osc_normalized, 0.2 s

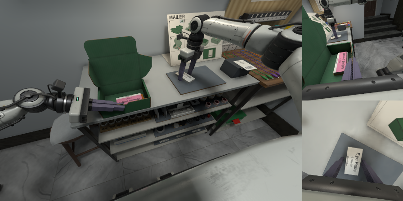R 586 -380 23, 0 0 -100, 33 -94 0, 73. L 440 13 53, -2 -89 -45, -100 2 0, 3. Base. Head -18 49. Camera 144 -24 406, 62 -20 -76, -31 -95 0

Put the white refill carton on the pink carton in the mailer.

[0.000, 0.000, 0.000, 0.000, 0.000, 0.000, -0.14, 0.000, 0.000, 0.000, 0.000, 0.000, 0.000, 1.00, 0.000, 0.000, 0.000, 0.000, 0.000]
